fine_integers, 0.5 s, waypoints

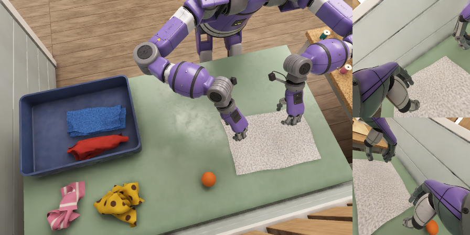R 521 -191 163, 0 0 -100, 86 50 0, 41, tips 15 19 125, 21 75 125, 4 75 125, -13 76 121. L 518 18 162, 0 0 -100, -100 -1 0, 41, tips 15 -19 124, 21 -75 125, 4 -75 125, -12 -76 122. Base. Camera 759 -491 1040, -36 10 -93, 25 97 1
52102,-19129,16286,-15663,-27224,-63,4122,1488,1865,12467,2090,7475,12521,379,7498,12509,-1261,7599,12136,51812,1809,16228,22276,-22122,-35,4084,1521,-1899,12394,2064,-7471,12515,395,-7495,12499,-1230,-7584,12203,0,0,0

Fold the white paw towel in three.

55876,-18655,15084,-16371,-26806,-65,3464,1488,2465,12367,2090,7375,12521,379,7398,12509,-1261,7199,12136,50747,9,15228,21985,-22413,-36,3352,1521,-2399,12395,2064,-7071,12515,395,-7095,12499,-1230,-7084,12203,2,12,0
